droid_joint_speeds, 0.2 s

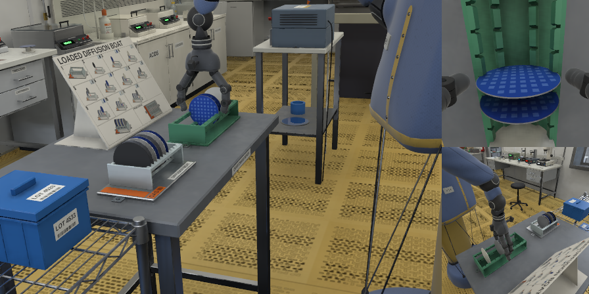R joints 136 24 -144 119 -44 22 -157, 673 -169 83, -1 0 -100, 88 -47 -1, 129, tips 0 -66 176, 15 68 178, -15 103 172. Torso joints 609. Base. Camera 629 1397 505, 0 -94 -34, -100 1 -4

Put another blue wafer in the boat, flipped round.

[0.00, 0.00, 0.00, 0.00, 0.00, 0.00, 0.00, 0.18, 0.000, 0.021, 0.000, 0.000, -0.026, 0.001, 0.000, 0.000, 0.000, 0.000, 0.000, 0.000, 0.00]
